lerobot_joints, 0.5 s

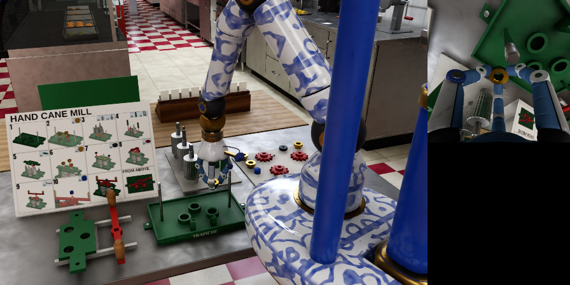R joints -23 31 -8 129 6 19 -71, 405 92 72, 4 -3 -100, 15 99 -2, 27, tips 0 -21 146, 18 11 145, -19 10 146. Torso joints 581. Base. Camera -417 630 689, 75 -49 -44, -55 -83 -1
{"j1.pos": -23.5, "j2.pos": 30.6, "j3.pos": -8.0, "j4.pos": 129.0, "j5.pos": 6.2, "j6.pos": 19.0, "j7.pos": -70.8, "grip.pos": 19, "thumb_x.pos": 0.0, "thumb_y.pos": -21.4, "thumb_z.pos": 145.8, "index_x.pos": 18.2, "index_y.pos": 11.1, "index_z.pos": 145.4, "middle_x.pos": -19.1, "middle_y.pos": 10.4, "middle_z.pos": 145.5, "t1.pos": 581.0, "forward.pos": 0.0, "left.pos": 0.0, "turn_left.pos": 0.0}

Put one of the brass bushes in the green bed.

{"j1.pos": -37.5, "j2.pos": 34.4, "j3.pos": -8.7, "j4.pos": 127.5, "j5.pos": 7.3, "j6.pos": 16.1, "j7.pos": -58.6, "grip.pos": 9, "thumb_x.pos": 0.0, "thumb_y.pos": -4.2, "thumb_z.pos": 137.9, "index_x.pos": -1.8, "index_y.pos": -1.9, "index_z.pos": 134.4, "middle_x.pos": 2.9, "middle_y.pos": -0.6, "middle_z.pos": 133.5, "t1.pos": 581.1, "forward.pos": 0.1, "left.pos": 0.1, "turn_left.pos": 0.0}
